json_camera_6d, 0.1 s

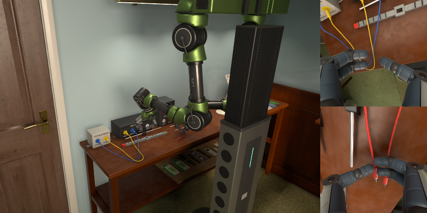R 148 176 1730, -7 92 39, 80 28 -53, 1, tips 0 -8 126, 12 8 130, -12 12 130. L -98 135 1473, -30 81 51, 93 14 33, 21, tips 0 20 130, 12 -18 131, -12 -18 131. Base. Camera 820, 2 -93 -37
{"right": {"position": [0.148, 0.176, 1.730], "rotation": [0.597, -0.276, 0.753, 0.800, 0.283, -0.530], "gripper": 0.001, "thumb": [0.000, -0.008, 0.126], "index": [0.012, 0.008, 0.130], "middle": [-0.012, 0.012, 0.130]}, "left": {"position": [-0.098, 0.135, 1.473], "rotation": [-0.190, -0.576, 0.795, 0.935, 0.141, 0.325], "gripper": 0.021, "thumb": [0.000, 0.020, 0.130], "index": [0.012, -0.018, 0.131], "middle": [-0.012, -0.018, 0.131]}, "base": [0.000, 0.000, 0.000]}

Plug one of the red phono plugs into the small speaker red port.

{"right": {"position": [0.163, 0.124, 1.724], "rotation": [0.638, -0.275, 0.719, 0.768, 0.299, -0.567], "gripper": 0.000, "thumb": [0.000, 0.007, 0.116], "index": [0.012, -0.004, 0.122], "middle": [-0.012, -0.004, 0.121]}, "left": {"position": [-0.045, 0.128, 1.518], "rotation": [-0.054, -0.534, 0.844, 0.977, 0.146, 0.155], "gripper": 0.020, "thumb": [0.000, 0.020, 0.130], "index": [0.012, -0.018, 0.131], "middle": [-0.012, -0.018, 0.131]}, "base": [0.000, 0.000, 0.000]}
